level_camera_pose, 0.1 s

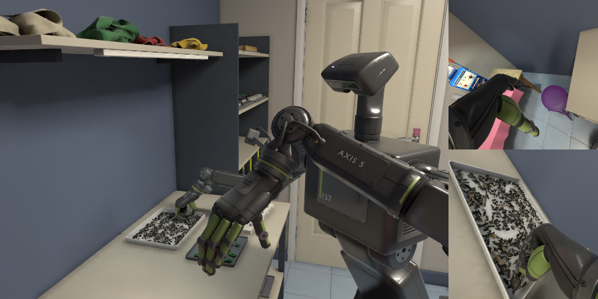R -177 663 1379, 0 100 0, -96 -1 -26, 0, tips 17 34 106, 19 50 107, 7 43 74, -10 41 65, -21 39 60. L 17 301 512, 0 100 0, 88 0 48, 96, tips 15 12 123, 21 -106 124, 4 -106 125, -13 -107 122, -28 -104 102. Base. Camera 662, 0 24 97, 100 1 0
R456666595500600500404499474000t500500500i500500500m500500500r500500500l500500500 L504575378500600500588500548096t500500500i500500500m500500500r500500500l500500500 B500500500

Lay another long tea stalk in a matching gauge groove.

R456666595500600500404500474000t500505498i500498498m500500497r500500497l500500497
